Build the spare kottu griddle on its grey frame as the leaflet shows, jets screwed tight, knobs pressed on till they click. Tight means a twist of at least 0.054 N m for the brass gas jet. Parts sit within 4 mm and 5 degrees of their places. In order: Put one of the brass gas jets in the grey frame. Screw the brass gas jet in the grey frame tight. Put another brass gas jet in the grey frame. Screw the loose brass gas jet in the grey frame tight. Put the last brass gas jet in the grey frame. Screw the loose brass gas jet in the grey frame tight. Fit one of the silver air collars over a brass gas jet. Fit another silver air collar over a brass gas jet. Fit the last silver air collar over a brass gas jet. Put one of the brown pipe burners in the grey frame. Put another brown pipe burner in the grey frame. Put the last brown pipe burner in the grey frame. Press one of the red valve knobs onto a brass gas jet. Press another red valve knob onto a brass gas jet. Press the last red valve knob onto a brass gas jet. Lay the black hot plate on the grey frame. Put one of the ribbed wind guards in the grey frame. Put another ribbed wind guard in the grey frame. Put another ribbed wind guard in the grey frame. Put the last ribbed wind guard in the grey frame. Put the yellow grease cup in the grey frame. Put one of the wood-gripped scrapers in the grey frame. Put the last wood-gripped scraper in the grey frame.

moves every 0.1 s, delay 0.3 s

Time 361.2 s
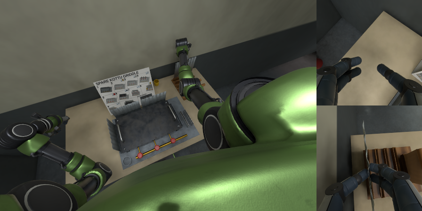C561 R561654452550586510536490407000t500492644i512507646m488507646e543614344 L361645297459590517553508584030t500524645i512477647m488478647e427651236

hold
hold
R500498499
hold
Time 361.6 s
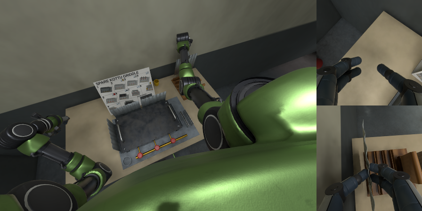C561 R561648451550586510536489407000t500492644i512507646m488507646e543613344 L361645297459590517553508584030t500524645i512477647m488478647e427651236

hold
hold
R500498499
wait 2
R500498498
hold
B500498500
